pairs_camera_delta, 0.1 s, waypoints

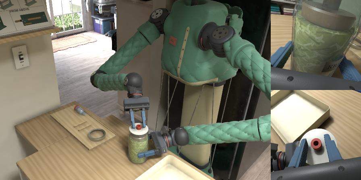R 15 153 1152, 11 92 -37, -99 6 -14, 36. L 14 265 1212, -97 24 -8, -19 -48 86, 91. Base. Camera 874, 2 -88 -48

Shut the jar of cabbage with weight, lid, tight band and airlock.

R: position x=+0 y=-9 z=-5 rotation rx=+0.0 ry=+0.5 rz=+0.2 | L: position x=-1 y=+1 z=+1 rotation rx=-0.1 ry=+0.0 rz=-0.4 grip=-21 | base forward=+0 left=+0 turn_left=+0.0
